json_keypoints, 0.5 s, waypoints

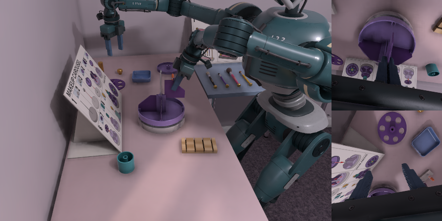R 499 -492 976, -1 -2 -100, -79 -61 2, 66. L 343 -190 910, 39 -16 -91, 37 93 0, 2. Base. Camera 731 677 1441, -31 -77 -56, -93 38 0
{"right": {"points": [500.7, -490.2, 1095.9, 533.5, -465.9, 975.2, 465.4, -518.6, 976.8]}, "left": {"points": [296.4, -171.6, 1018.7, 346.9, -180.1, 909.6, 338.7, -200.7, 909.7]}, "base": [0.0, 0.0, 0.000]}

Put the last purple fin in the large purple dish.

{"right": {"points": [500.8, -490.3, 1095.8, 533.5, -466.0, 975.0, 465.5, -518.7, 976.6]}, "left": {"points": [298.4, -171.8, 967.6, 349.5, -181.5, 859.0, 342.1, -200.1, 859.0]}}
